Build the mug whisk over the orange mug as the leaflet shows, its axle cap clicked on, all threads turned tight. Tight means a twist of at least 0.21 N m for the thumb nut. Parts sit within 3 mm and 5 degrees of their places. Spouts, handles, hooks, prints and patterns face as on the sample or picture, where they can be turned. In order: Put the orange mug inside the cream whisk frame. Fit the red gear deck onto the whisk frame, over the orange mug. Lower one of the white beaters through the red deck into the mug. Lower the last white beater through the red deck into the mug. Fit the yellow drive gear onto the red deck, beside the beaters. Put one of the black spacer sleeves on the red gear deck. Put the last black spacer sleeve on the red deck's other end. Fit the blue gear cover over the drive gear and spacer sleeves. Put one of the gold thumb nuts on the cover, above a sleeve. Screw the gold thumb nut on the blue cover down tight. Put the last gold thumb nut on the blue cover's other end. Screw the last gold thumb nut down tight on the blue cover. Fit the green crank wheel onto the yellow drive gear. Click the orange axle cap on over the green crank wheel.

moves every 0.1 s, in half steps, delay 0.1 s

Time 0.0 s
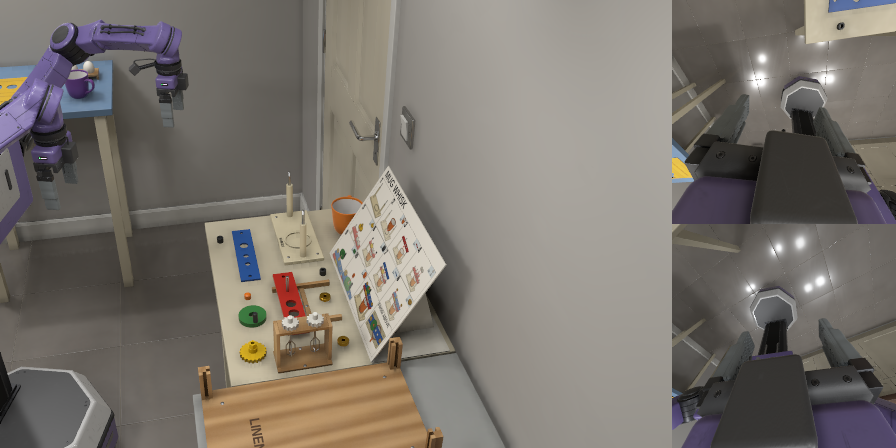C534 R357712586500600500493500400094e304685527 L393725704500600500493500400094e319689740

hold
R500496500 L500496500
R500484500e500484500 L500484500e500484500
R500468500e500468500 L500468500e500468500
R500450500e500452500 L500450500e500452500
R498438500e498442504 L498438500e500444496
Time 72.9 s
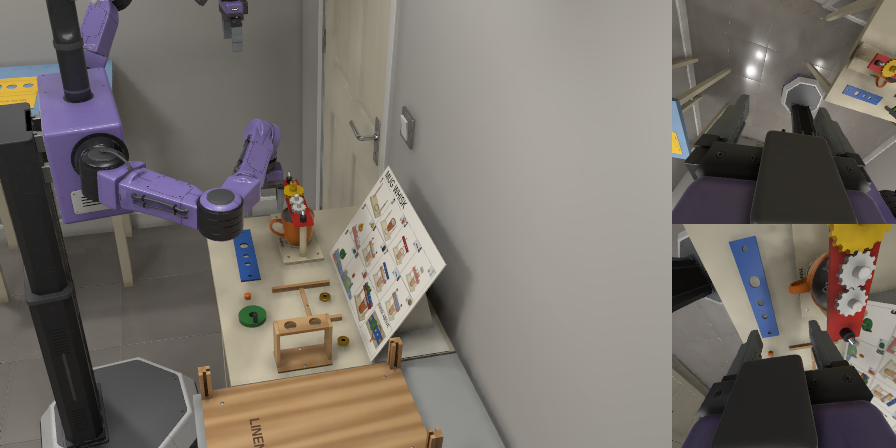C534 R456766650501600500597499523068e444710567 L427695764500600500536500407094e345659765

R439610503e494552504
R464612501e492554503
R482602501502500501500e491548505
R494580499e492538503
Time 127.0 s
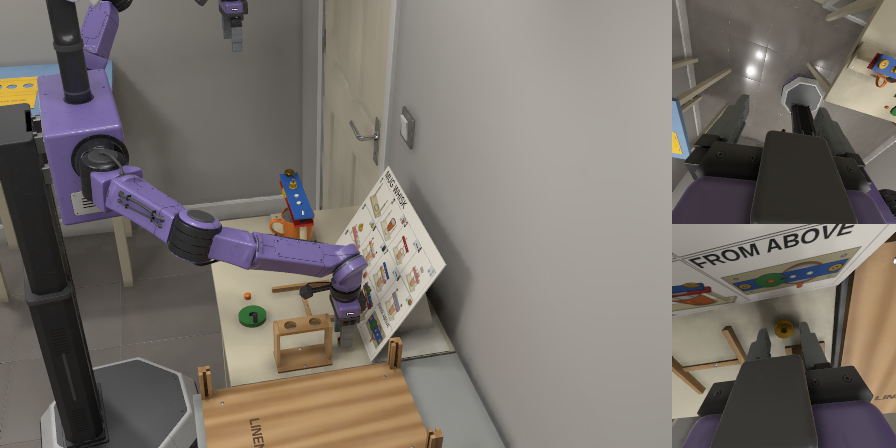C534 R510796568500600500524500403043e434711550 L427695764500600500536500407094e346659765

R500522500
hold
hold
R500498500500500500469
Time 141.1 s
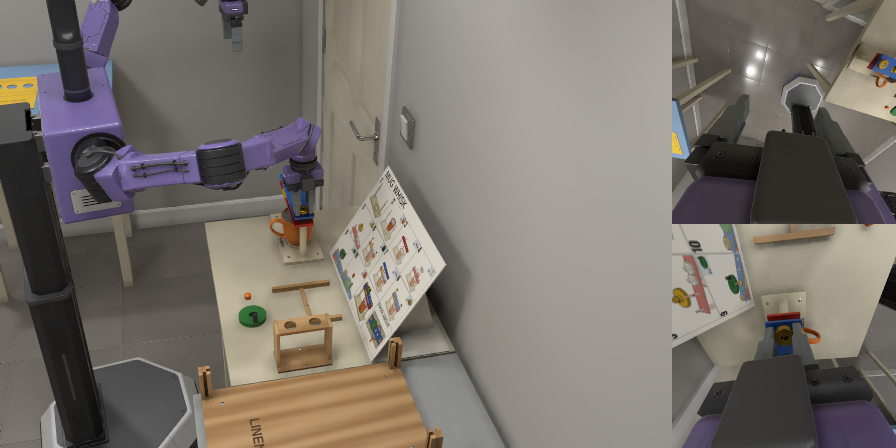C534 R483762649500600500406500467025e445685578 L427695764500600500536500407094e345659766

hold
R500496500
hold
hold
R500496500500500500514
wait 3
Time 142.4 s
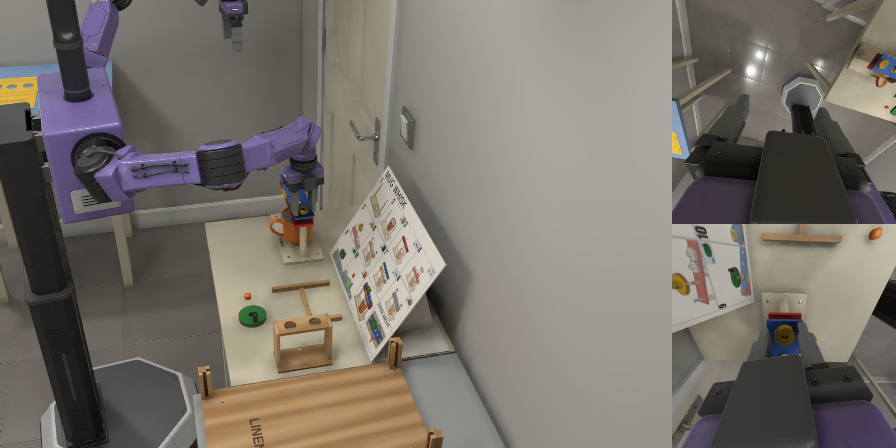C534 R483762649500600500413500451039e445686577 L427695764500600500536500407094e345659766

R501500498500372500500
R500500500500370500500e504532491
R500500500500368500500
R500500500500368500500e503532493
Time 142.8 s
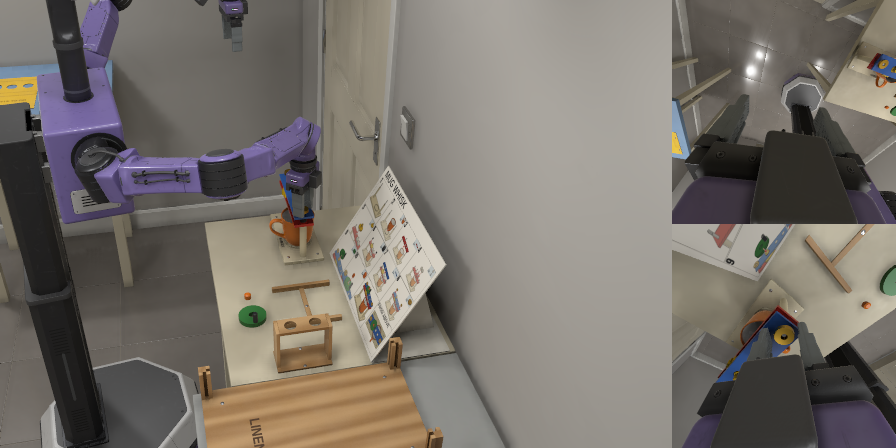C534 R483761649500600500467500406039e446691575 L427695764500600500536500407094e345659766

R500500500500368500500
R500500500500368500500e502528495
R501500498500368500500
R500500500500368500500e503532497
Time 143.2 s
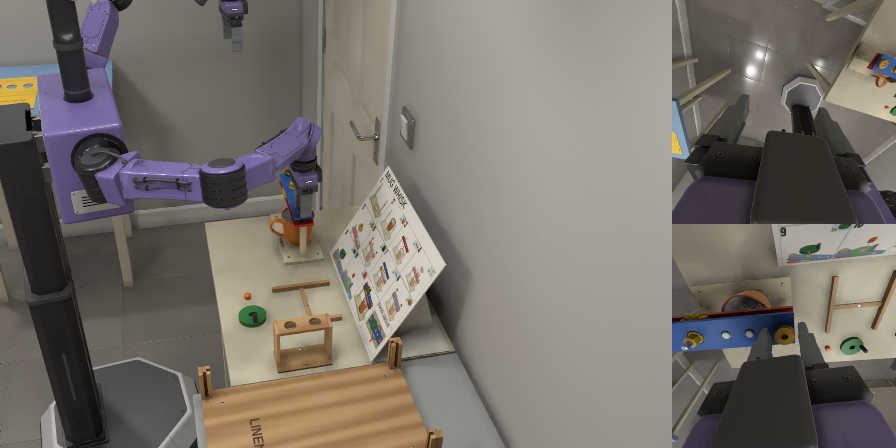C534 R483761649500600500542500409039e446696574 L427695764500600500536500407094e346659765

R500500500500368500500
R500500500498368499500
R500502500498368499500e502526501
R500500500500368500500
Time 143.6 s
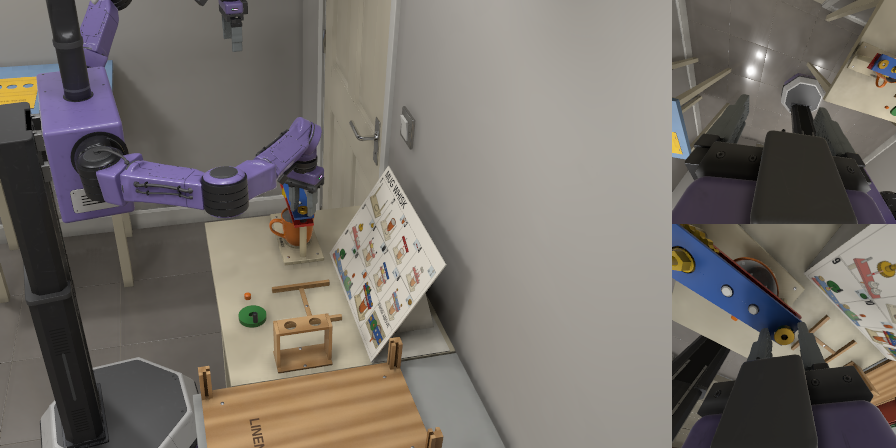C534 R484761649500600500594500465039e447700574 L427695764500600500536500407094e345659766

R500500500500368500500e501530498
R501500498500368500500
R498500499500368500500e500526500
R498500499500368500500
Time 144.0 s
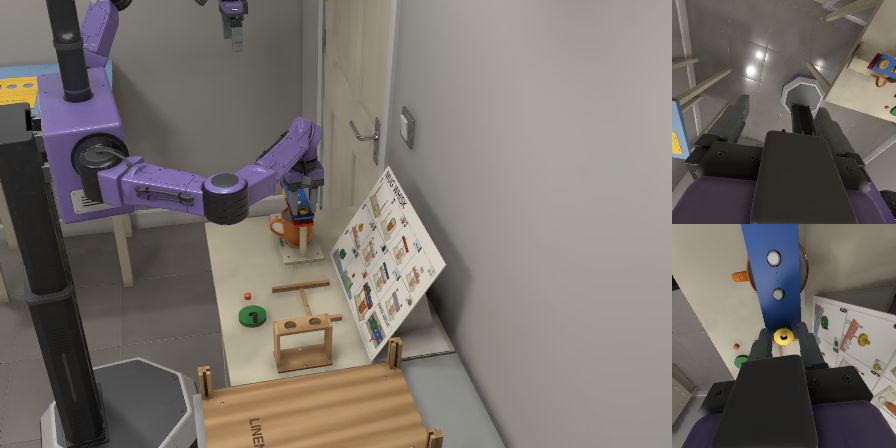C534 R484762649500600500592500540039e447704574 L427695764500600500536500407094e345659766

R499500502500368500500e498530499
R500498500500368500500
R500500500500366500500
R500500500500368500500e497528501
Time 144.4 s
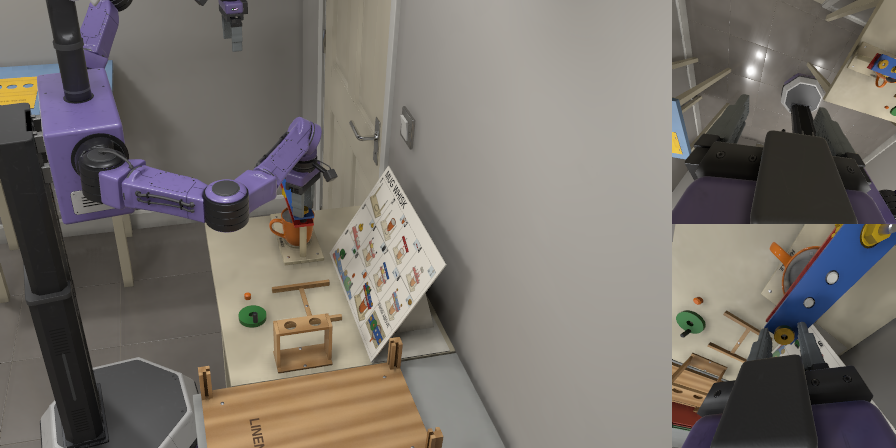C534 R483761649500600500538500593039e447709574 L427695764500600500536500407094e346659765

R500500500500368500500
R500500500500368500500
R500500500500368500500e497526501
R500500500502376501500
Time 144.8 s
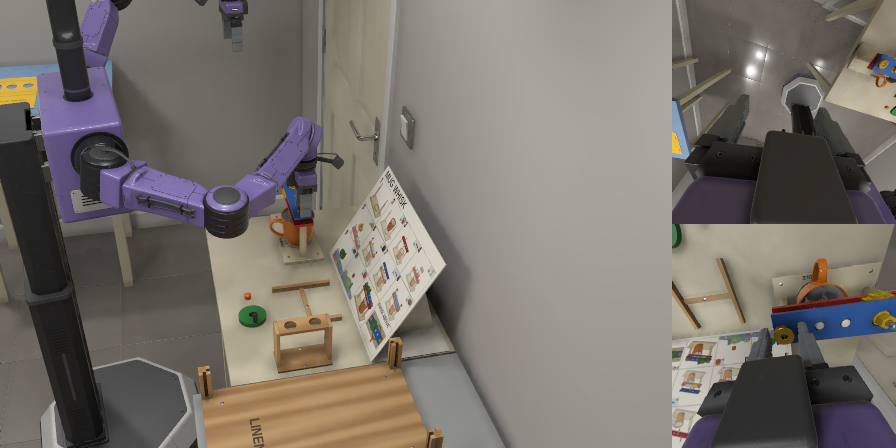C534 R483761649500600500462500592039e446713574 L427695764500600500536500407094e345659766

R498502499500394500500
R500500500500422500500
R500500500500456500500
hold
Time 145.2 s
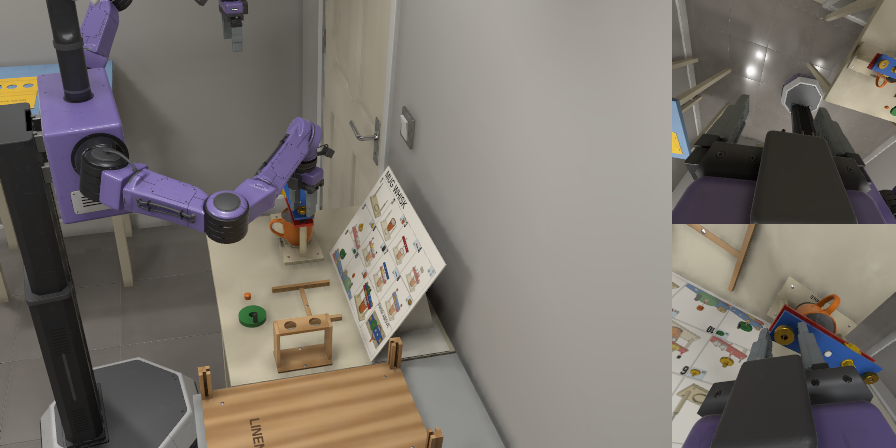C534 R483762649500600500414500551039e446716574 L427695764500600500536500407094e346659765

hold
R500500500500500500471
hold
hold
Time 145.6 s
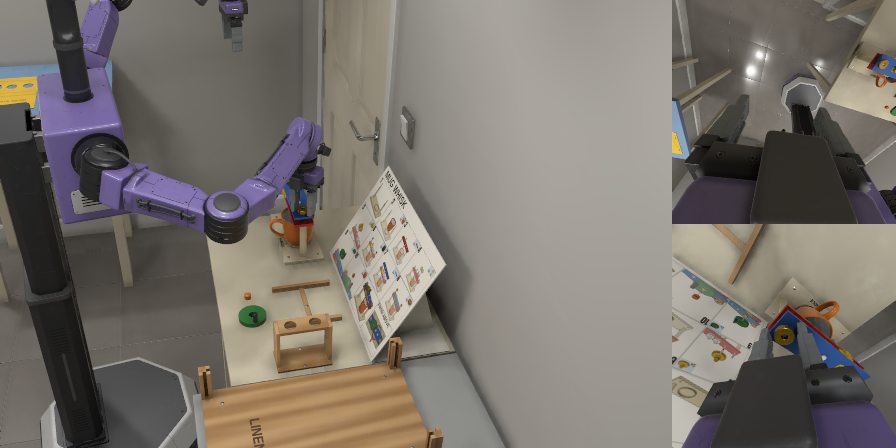C534 R483762649500600500410500544025e446716574 L427695764500600500536500407094e346659765

hold
R500500500500514500500e498506499
R500500500500538500500
R500500500500572500500
R500500500500600500500e502482496
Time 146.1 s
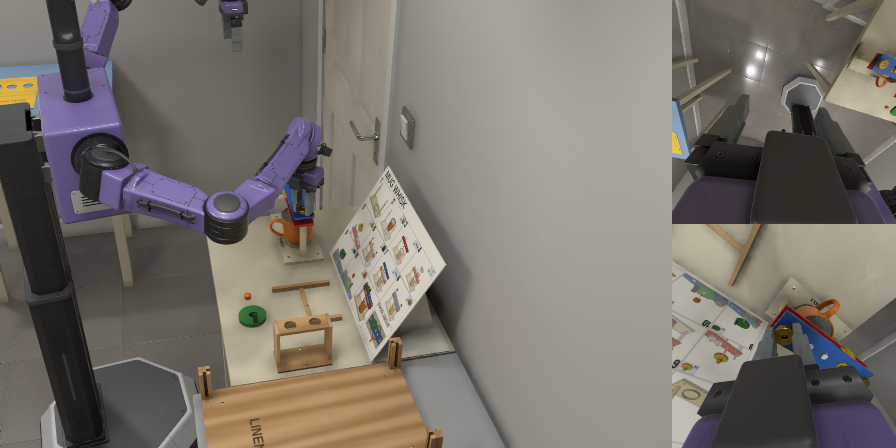C534 R483762649500600500413500550025e446717575 L427695764500600500536500407094e345659766

R500500500500620500500
R498500499500628500500e502478496
R498500499500632500500
R498500499500632500500e500480496
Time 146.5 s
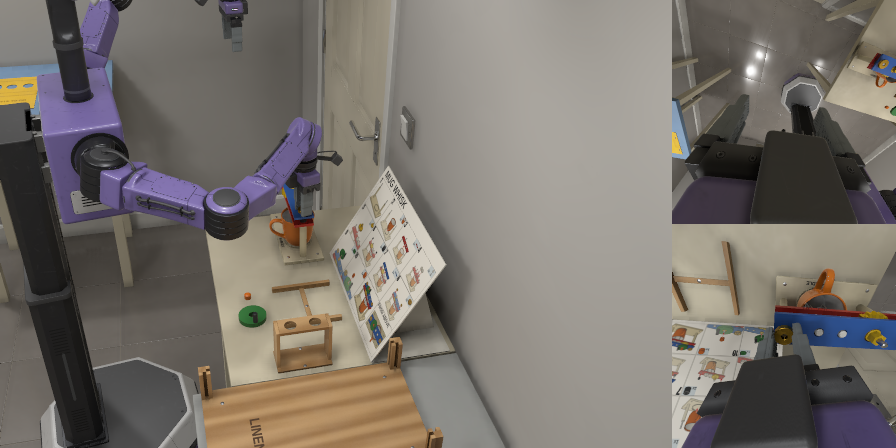C534 R484762649500600500460500592025e446713574 L427695764500600500536500407094e346659766

R498500499500632500500
R500500500500632500500
R500500500500632500500e501474498
R500500500500632500500
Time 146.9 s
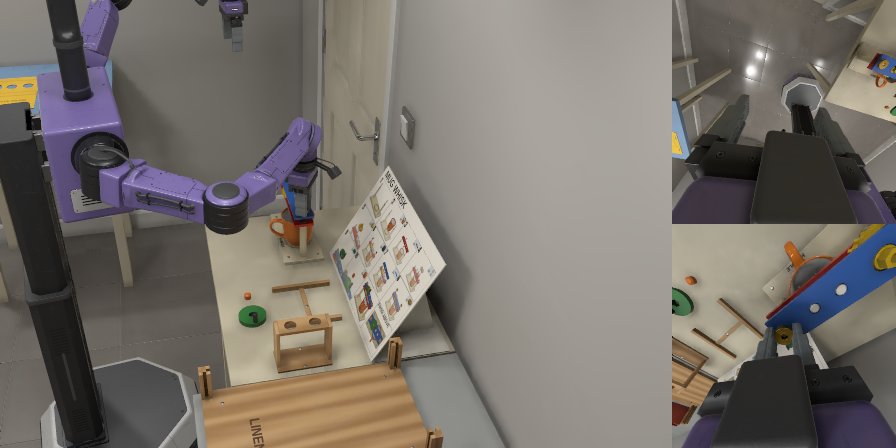C534 R484762649500600500535500594025e446709573 L427695764500600500536500407094e345659766

R500500500500632500500e501480498
R500500500500632500500
R500500500500634500500e501480503
R500500500500634500500
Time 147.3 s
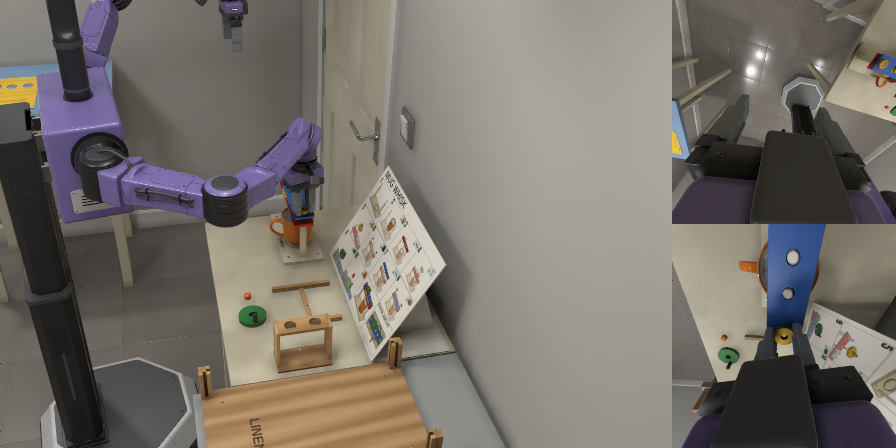C534 R483762649500600500591500542025e447705573 L427695764500600500536500407094e345659766

R500500500500632500500
R500500500500632500500e500476504
R500500500500632500500
R500500500500632500500
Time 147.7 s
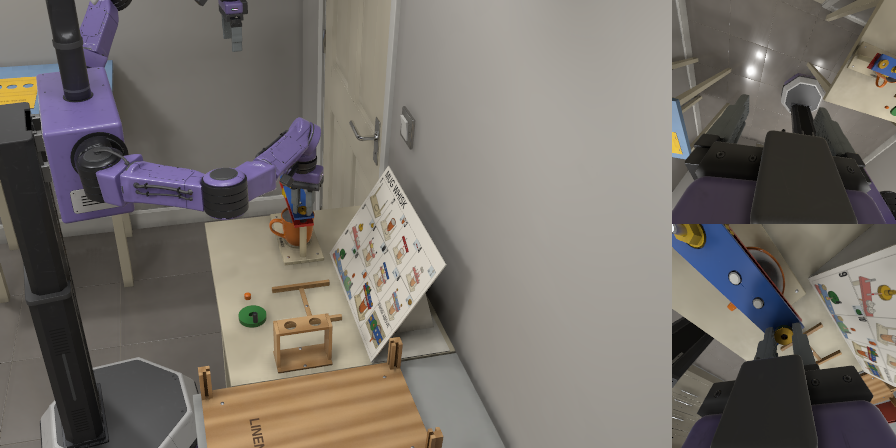C534 R483762649500600500594500467025e447700574 L427695764500600500536500407094e345659766

R500500500500632500500e498474504
R500500500500632500500
R500500500500634500500e498480504
R500500500500632500500
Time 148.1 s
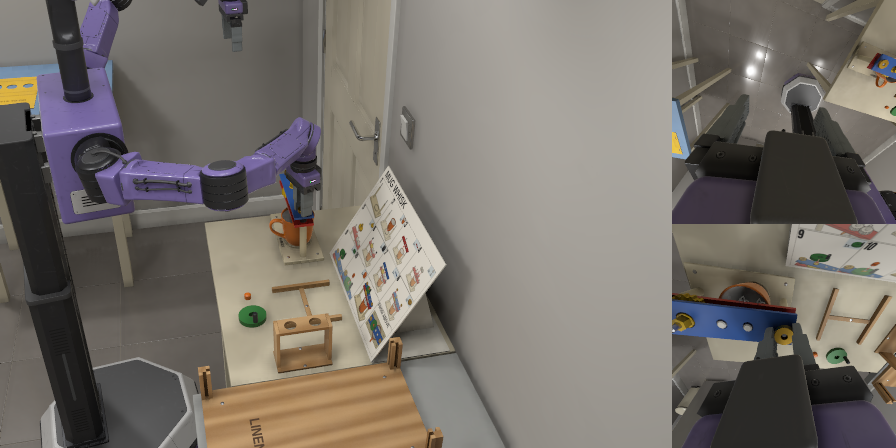C534 R483762649500600500544500410025e446696574 L427695764500600500536500407094e346659765

R500500500500632500500
R500500500500632500500e497472507
R500500500500632500500
R500500500500634500500e497476507
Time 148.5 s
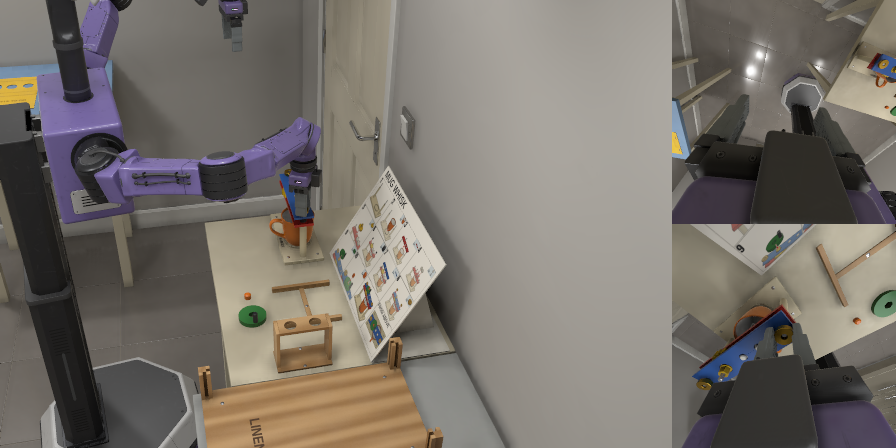C534 R483762649500600500469500405025e446691576 L427695764500600500536500407094e346659766

R500500500500624500500
R500500500500606500500
R500500500500578500500
R500500500500544500500
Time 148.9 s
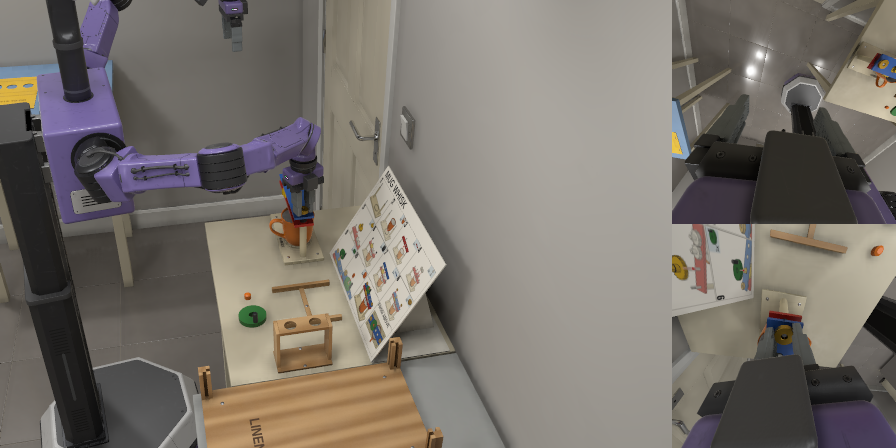C534 R483762649500600500414500450025e445686577 L427695764500600500536500407094e346659766

hold
hold
hold
hold
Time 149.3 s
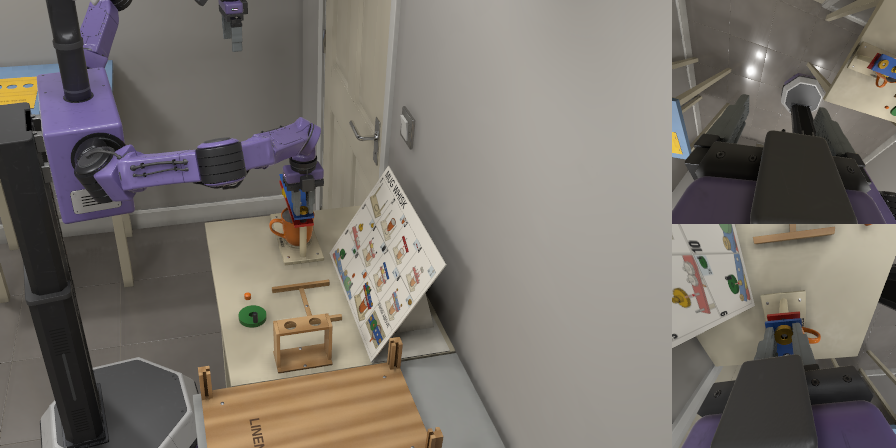C534 R483762649500600500405500467025e445684578 L427695764500600500536500407094e346659766

hold
hold
R500502500
hold
hold
R500502500500500500514
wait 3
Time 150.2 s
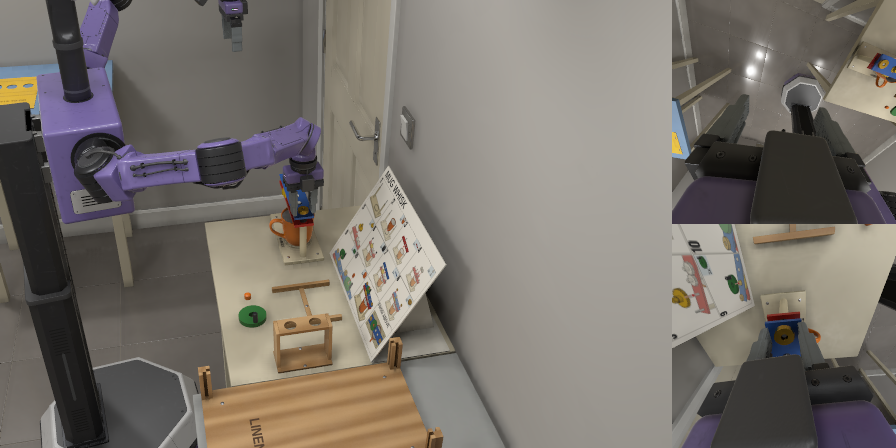C534 R483762649500600500405500467039e445685578 L427695764500600500536500407094e345659766

R498498499500486500500e501510494
R498498499500462500500
R500500500500430500500
R501500498500400500500e504526491
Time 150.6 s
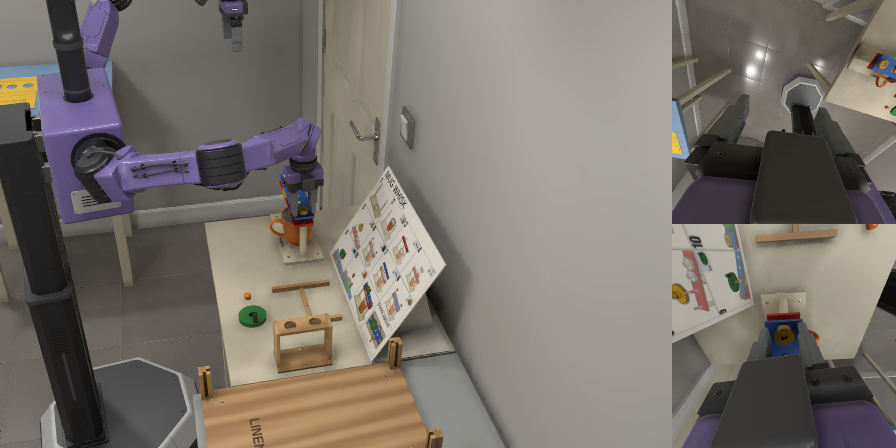C534 R483762649500600500408500460039e445686577 L427695764500600500536500407094e346659765

R501500498500380500500
R501500498500372500500e505534489
R500500500500368500500
R500500500500368500500e504534491
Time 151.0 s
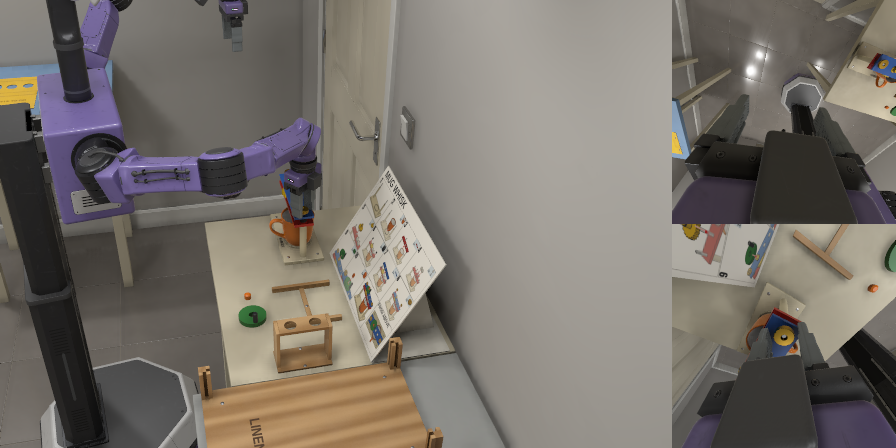C534 R483762649500600500449500414039e446690576 L427695764500600500536500407094e346659765

R500500500500368500500
R500500500500368500500
R500500500500368500500e502528495
R500500500500368500500
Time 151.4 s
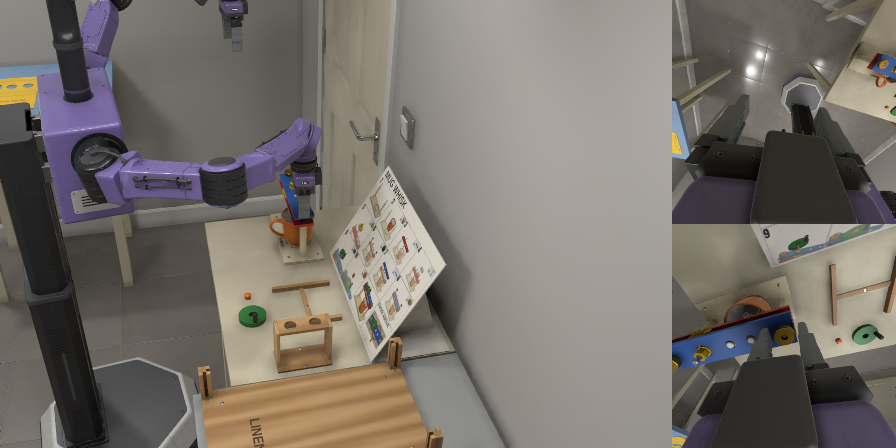C534 R483762649500600500524500403039e446695575 L427695764500600500536500407094e346659766

R500500500500368500500
R500500500500368500500e503528499
R500500500500368500500
R500500500500368500500e500530496
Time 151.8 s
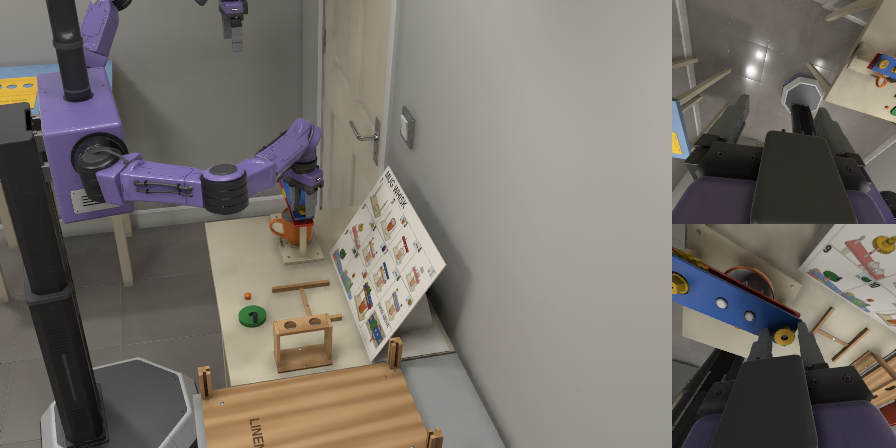C534 R483762649500600500585500448039e447699574 L427695764500600500536500407094e345659766

R500500500500368500500
R500500500500368500500e501528498
R500500500500368500500
R500500500500368500500e500528500 Le502500501
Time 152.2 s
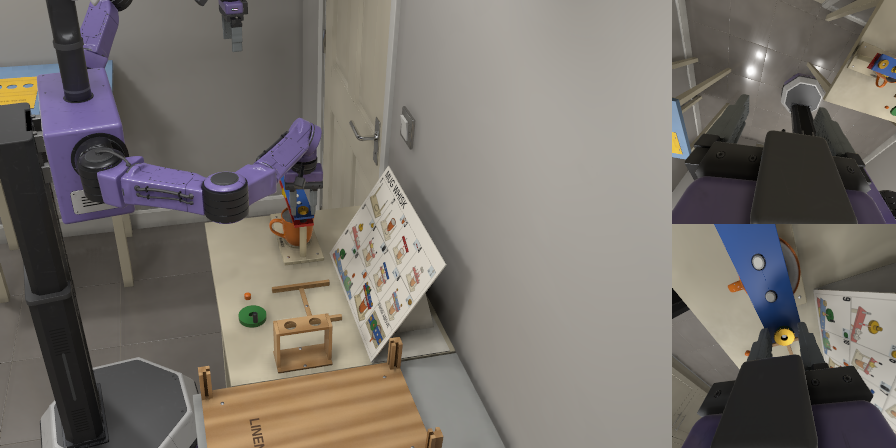C534 R483762649500600500598500522039e447704574 L427695764500600500536500407094e346659765

R500500500501368498500
R498500499500368500500
R498500499500368500500e498526499
R500500500500368500500
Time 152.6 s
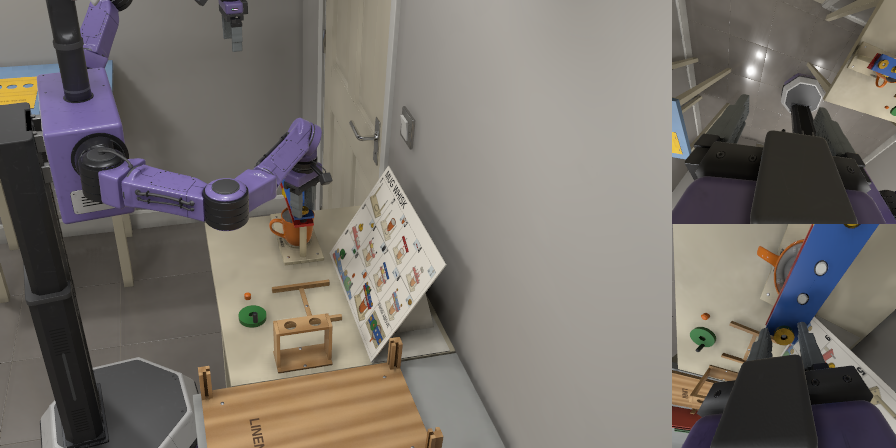C534 R483762649500600500555500584039e447708573 L427695764500600500536500407094e346659766

R500502500500368500500
R500500500500368500500e497528501
R500500500500368500500
R500500500500366500500
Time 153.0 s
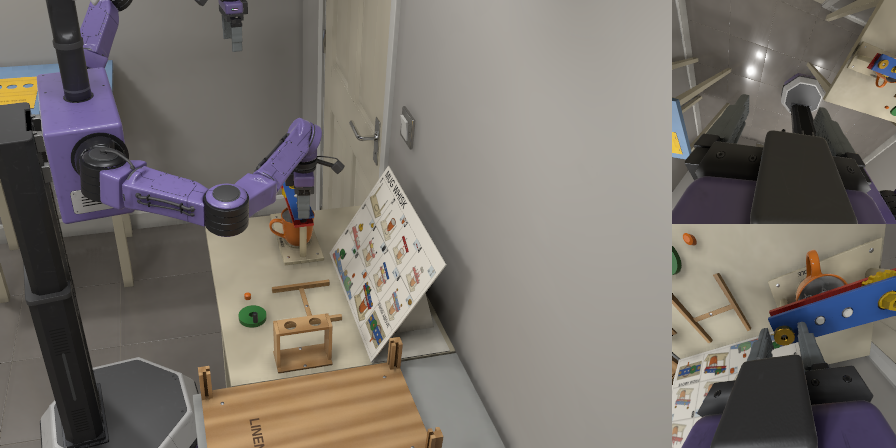C534 R483762649500600500481500598039e446712574 L427695764500600500536500407094e346659766

R500500500500376500500e497528503
R500500500500394500500
R500500500500424500500
R500500500500456500500
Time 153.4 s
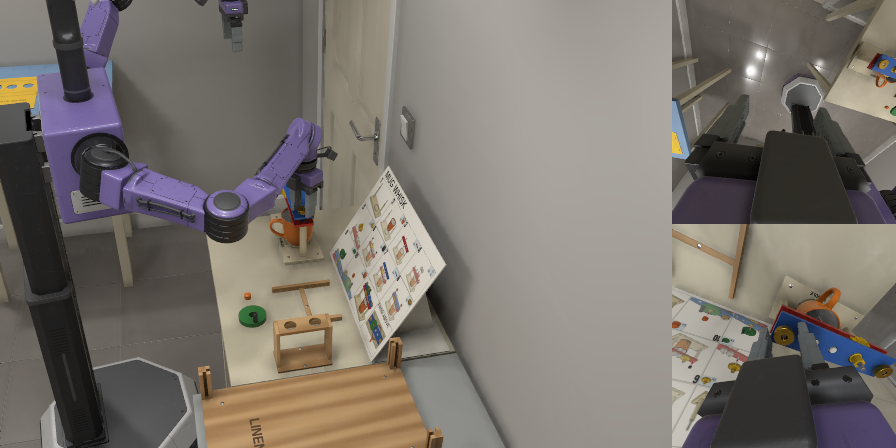C534 R483762649500600500420500560039e446716574 L427695764500600500536500407094e346659766

hold
hold
R498500499500500500471
hold
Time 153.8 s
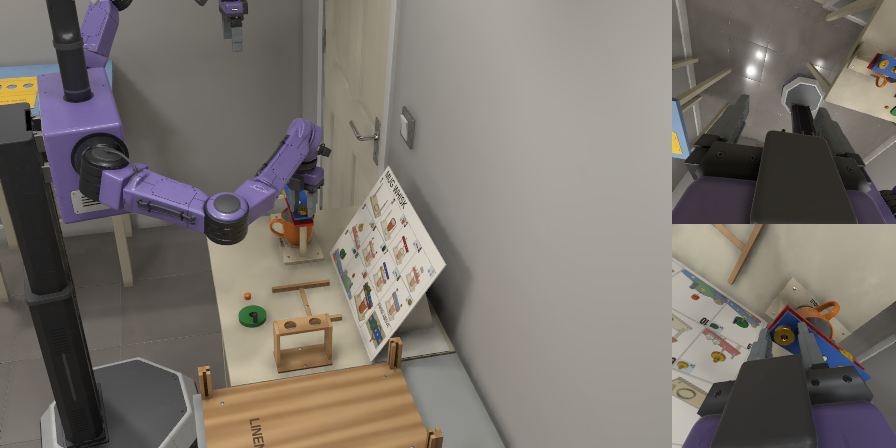C534 R483762649500600500410500544039e446717575 L427695764500600500536500407094e346659766

hold
hold
R500500500500514500500
R500500500500538500500
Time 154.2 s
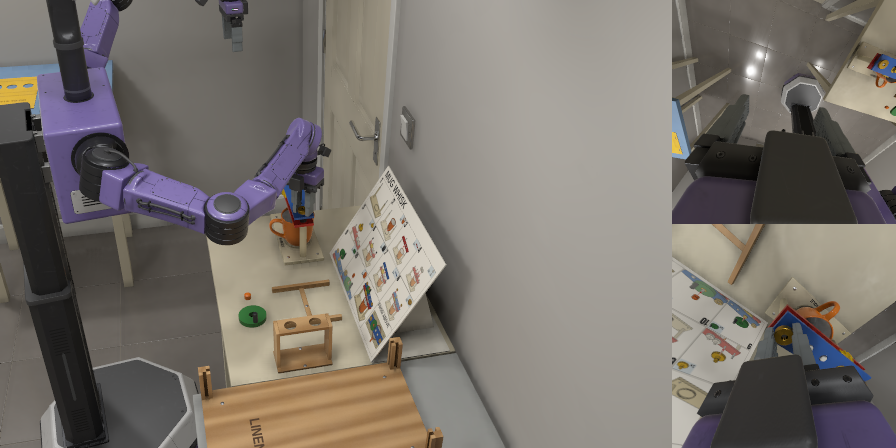C534 R483762649500600500410500544025e446717575 L427695764500600500536500407094e346659766

R500500500500572500500e500490496
R500500500500600500500
R500500500500620500500
R500500500500628500500e501478494
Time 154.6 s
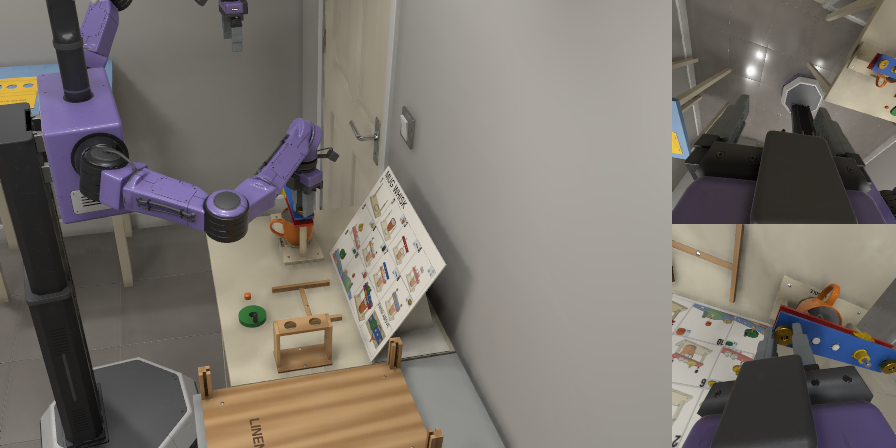C534 R483762649500600500436500577025e446715574 L427695764500600500536500407094e346659766

R498500499500632500500
R498500499500632500500
R498500499500632500500e500478496
R498500499500632500500
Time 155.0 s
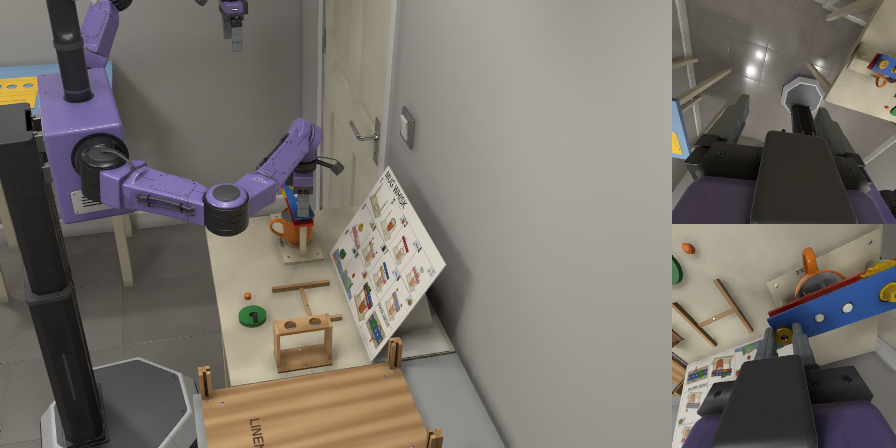C534 R483762649500600500507500600025e446711574 L427695764500600500536500407094e346659766

R500500500500632500500
R500500500500632500500e501476498
R500500500500632500500
R500500500500632500500e500480500
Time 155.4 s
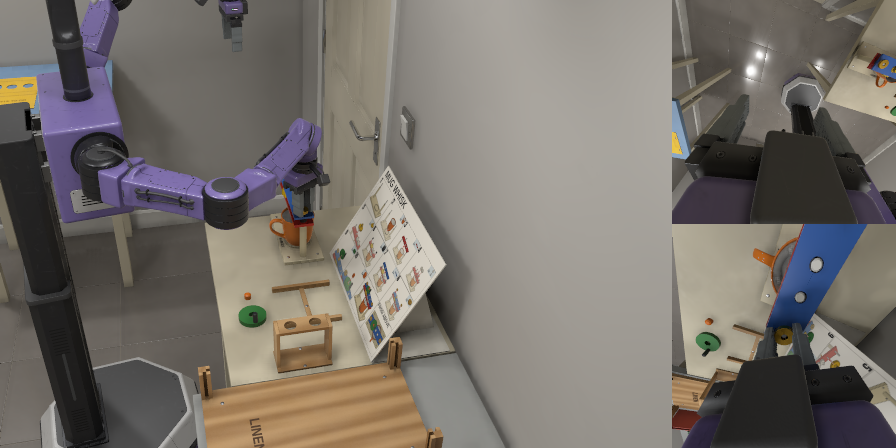C534 R483762649500600500575500566025e447706573 L427695764500600500536500407094e345659766

R500500500500632500500
R500500500500632500500e502478505
R500500500500634500500
R500500500500634500500e499478502
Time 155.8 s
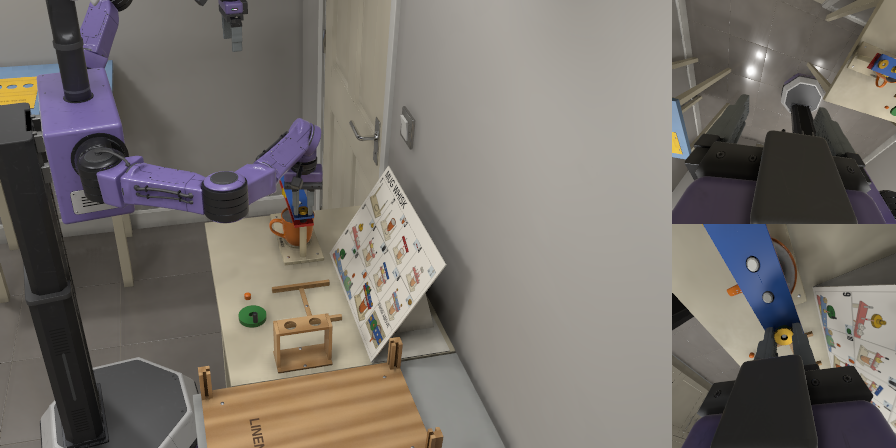C534 R483762649500600500600500495025e447703573 L427695764500600500536500407094e346659766

R500500500500632500500
R500500500500632500500e500480504
R500500500500632500500
R500500500500632500500
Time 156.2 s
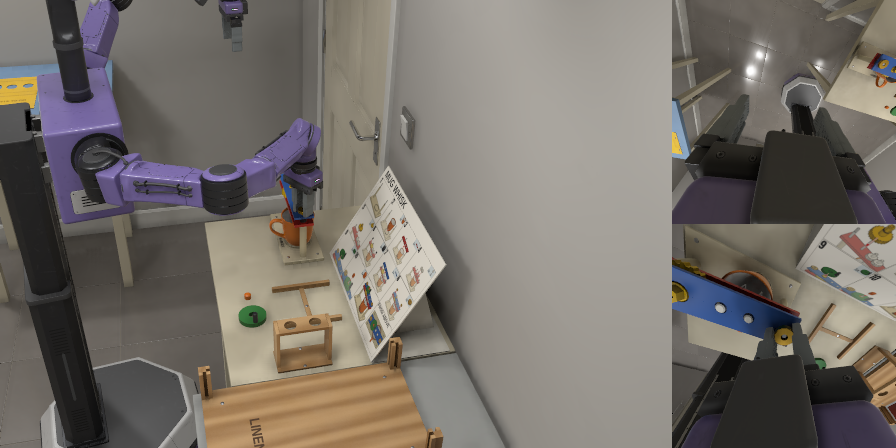C534 R483762649500600500568500427025e446698574 L427695764500600500536500407094e346659766

R500500500500632500500e498472505
R500500500500632500500
R500500500500632500500e498478508
R500500500500632500500
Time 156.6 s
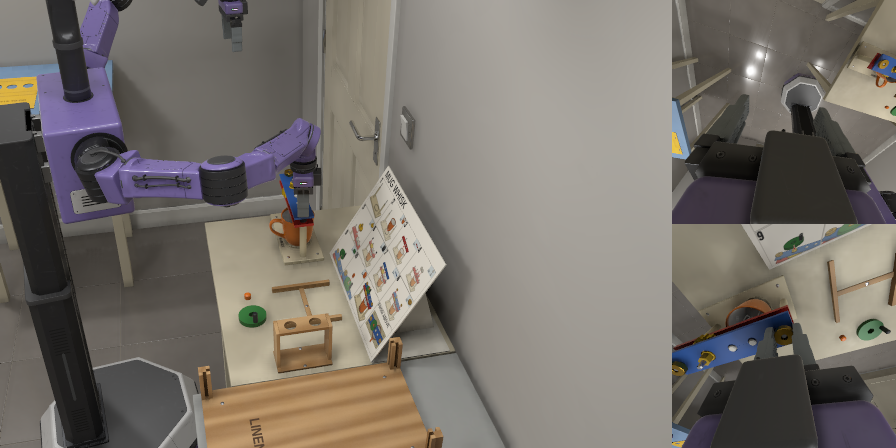C534 R483762649500600500497500400025e446694575 L427695764500600500536500407094e346659766

R500500500500634500500e497474507
R500500500500634500500
R500500500500624500500e496474509
R500500500500606500500
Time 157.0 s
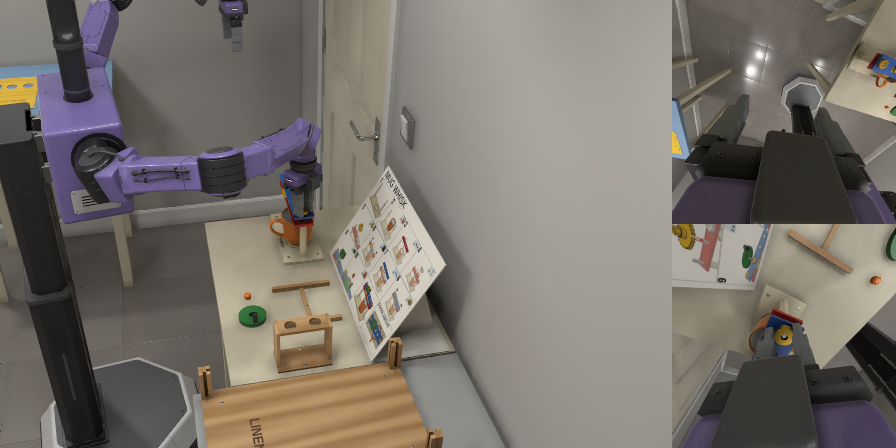C534 R483762649500600500428500431025e446689576 L427695764500600500536500407094e346659766

R500500500500576500500
R500500500500544500500
hold
hold
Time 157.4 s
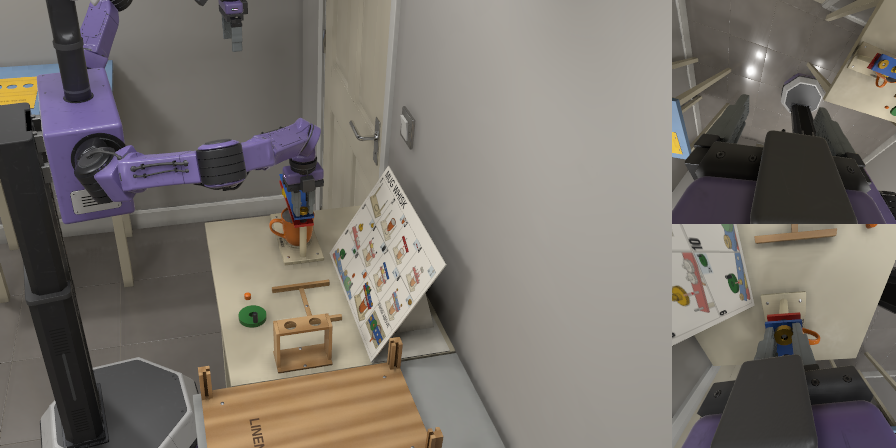C534 R483762649500600500406500466025e445685578 L427695764500600500536500407094e346659766

hold
hold
R500500500500500500514
hold
hold
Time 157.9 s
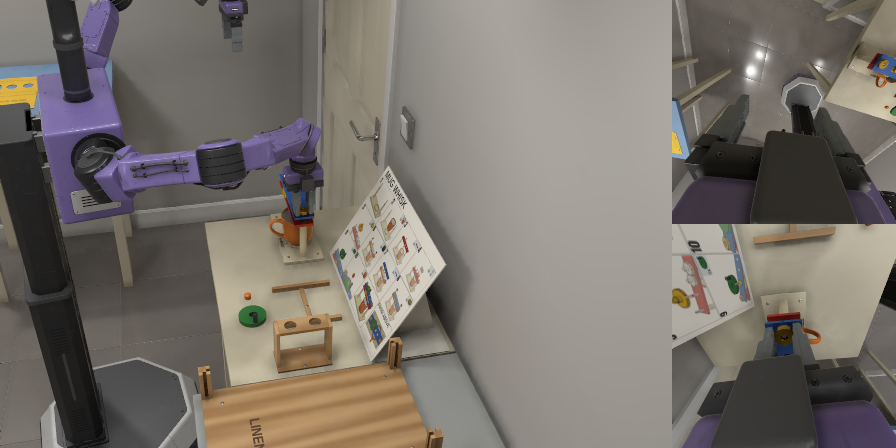C534 R483762649500600500405500467038e445685578 L427695764500600500536500407094e346659766

hold
R500500500500486500500
R500500500500462500500e502514492
R500500500500428500500
R500500500500400500500e504530486
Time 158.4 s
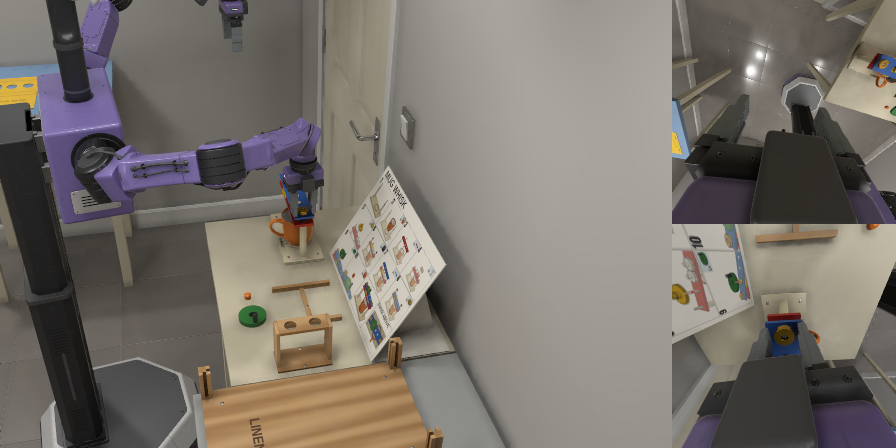C534 R483762649500600500408500460039e445686578 L427695764500600500536500407094e346659766

R501500498500380500500
R499500497500372500500
R500500500500368500500e504532491
R498500499500368500500
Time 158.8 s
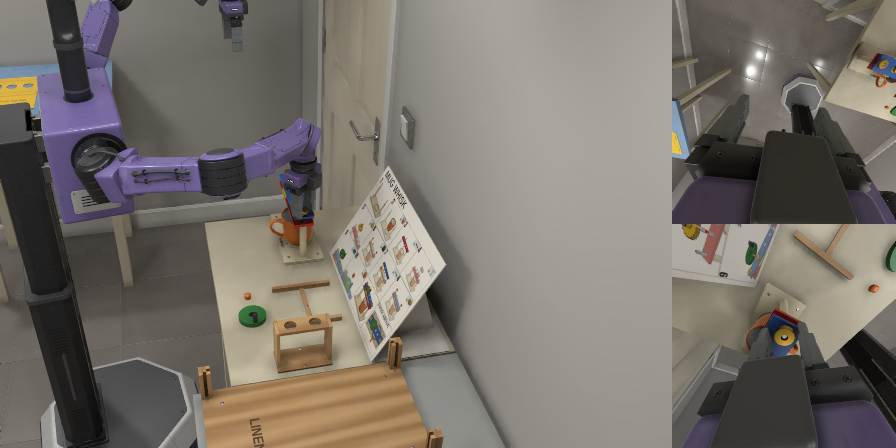C534 R483762649500600500450500414039e446690576 L427695764500600500536500407094e346659766

R500500500500368500500
R500500500500368500500e502528495
R500500500500368500500
R500500500500368500500e503534497
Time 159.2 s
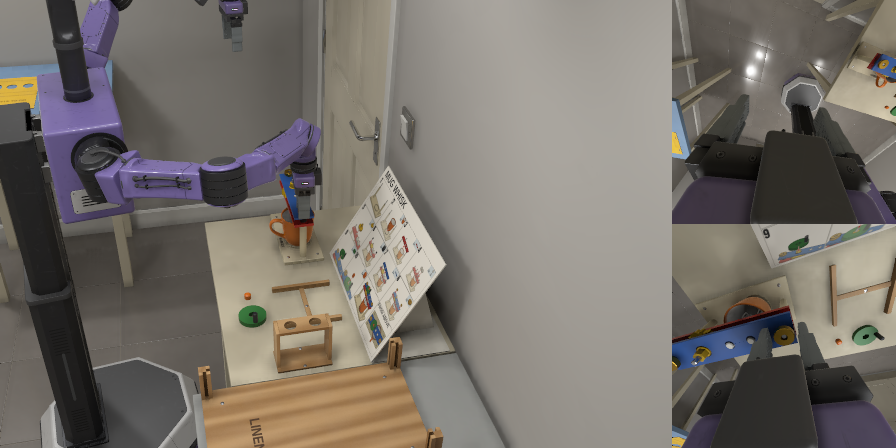C534 R483762649500600500524500403039e446695574 L427695764500600500536500407094e346659766

R500500500500368500500
R501500498500368500500
R501500498500368500500e500526496
R500500500500368500500
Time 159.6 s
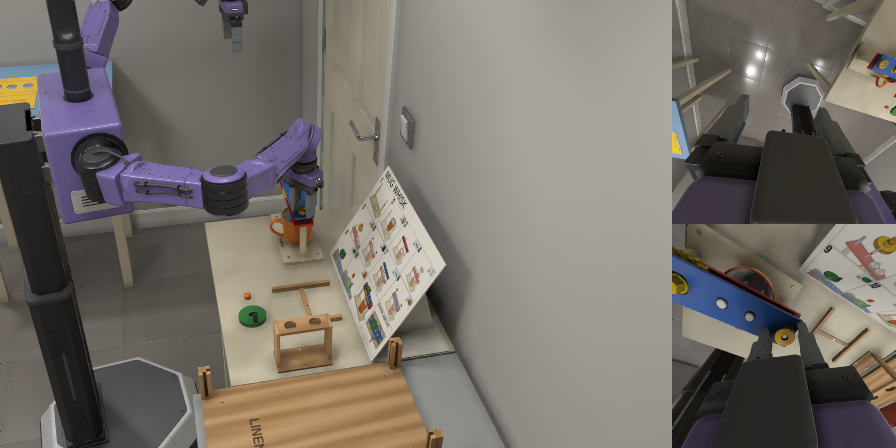C534 R483762649500600500585500448039e446699574 L427695764500600500536500407094e346659766

R500500500498368499500e501528498
R500500500498368499500
R499500502500368500500e500526500 Le499498502
R500500500500368500500
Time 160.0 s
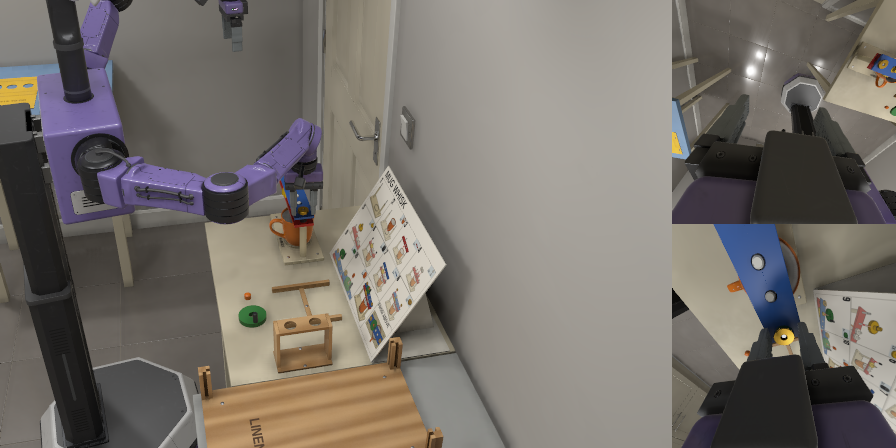C534 R483762649500600500598500522039e447704574 L427695764500600500536500407094e346659766

R500500500500368500500e497530497
R500500500500368500500
R498500499500368500500
R500500500500368500500e498524499
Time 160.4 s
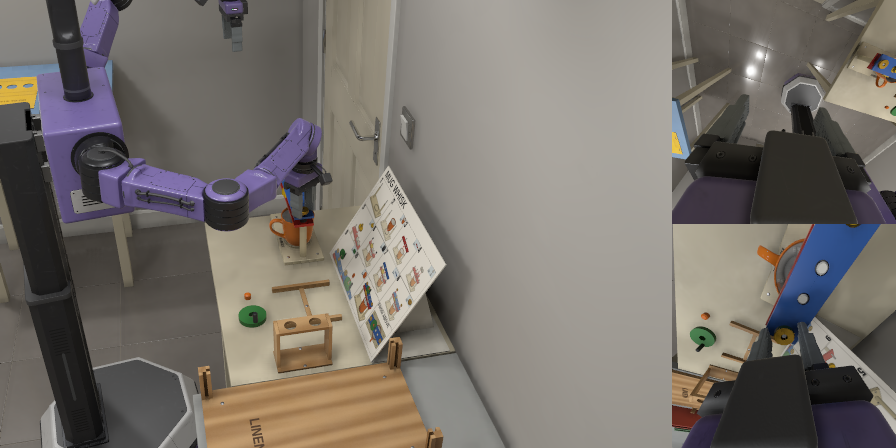C534 R483762649500600500554500584039e447708574 L427695764500600500536500407094e345659766

R500500500500368500500
R500500500500368500500e497532501
R500500500500368500500
R498500499500368500500
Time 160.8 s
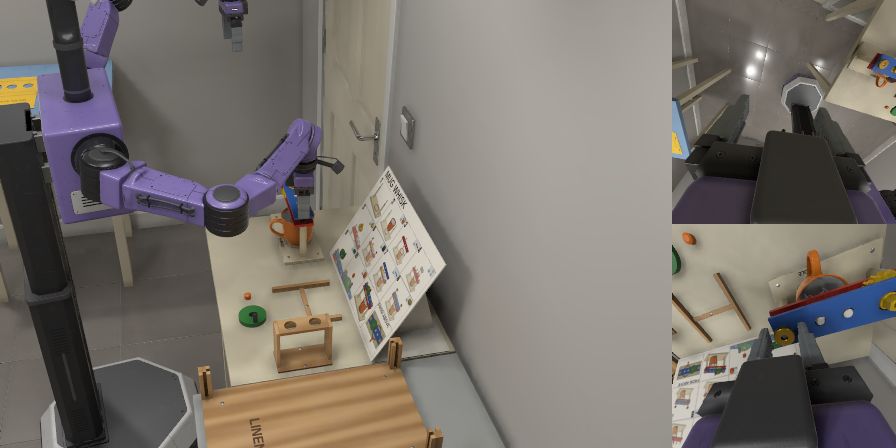C534 R483762649500600500480500598039e446712574 L427695764500600500536500407094e346659766

R500500500500376500500e497522501
R500500500500392500500
R500500500500422500500
R500500500500456500500
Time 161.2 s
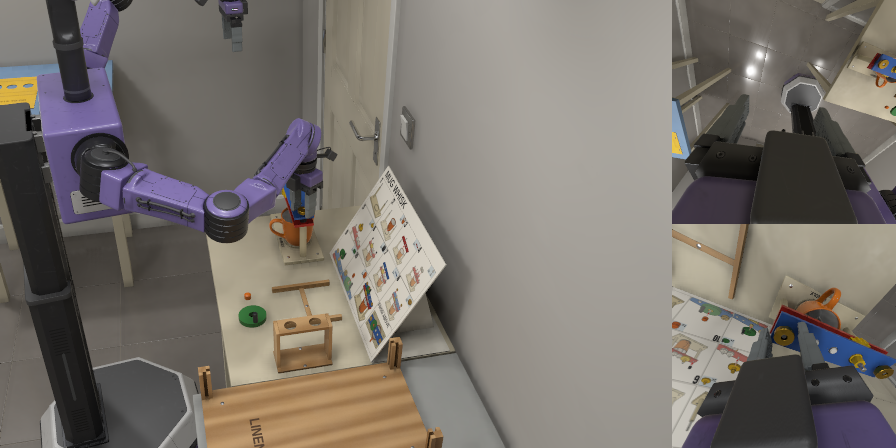C534 R483762649500600500420500560039e446716574 L427695764500600500536500407094e346659766

hold
hold
R500500500500500500471
hold
